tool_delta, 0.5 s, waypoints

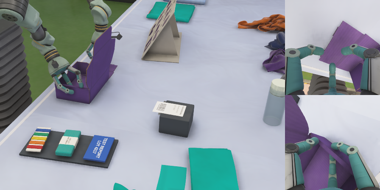R -267 806 1378, 53 74 -42, -76 63 14, 32, tips 0 -47 145, 9 -1 145, -13 8 145. L -182 827 1720, -2 100 -8, 71 -5 -71, 47, tips 0 31 133, 27 -16 132, -27 -16 132. Base. Camera 1656, 1 51 86, 100 -3 0

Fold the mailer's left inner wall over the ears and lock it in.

R499503506497500499485t500507500i486498493m504501499 L502504526500500502499t500501500i501500500m500500500 B500500500
